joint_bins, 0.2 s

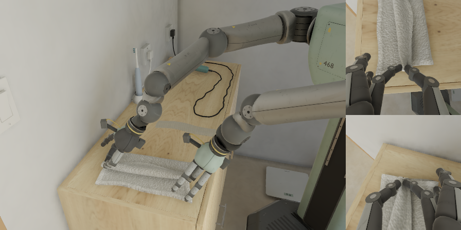R joints 85 18 -101 45 -53 -24 -134, 838 -259 42, 57 -23 -79, -38 -92 0, 2, tips 0 -14 145, 23 78 145, 0 5 147, -23 78 145. L joints 101 11 -121 85 -35 0 -153, 633 -76 43, 30 -40 -87, -78 -62 1, 1, tips 0 11 145, 23 -78 145, 0 -8 148, -23 -78 145. Torso joints 734. Camera 980 452 655, -40 -75 -53, -88 48 0

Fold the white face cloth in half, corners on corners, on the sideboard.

128 125 128 124 128 129 127 0 128 128 128 128 128 128 128 128 128 128 128 128 128 129 127 127 129 129 127 0 128 128 128 128 128 128 128 128 128 128 128 128 128
